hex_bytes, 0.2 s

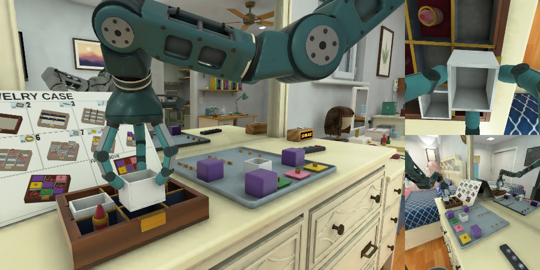R -112 129 385, 1 100 -1, 19 -1 -98, 60, tips 0 -38 152, 34 20 152, -33 19 152. Base. Camera 238, 0 15 99, 100 2 0

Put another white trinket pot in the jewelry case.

805804881800800800B18800800800800800800800800800800800800
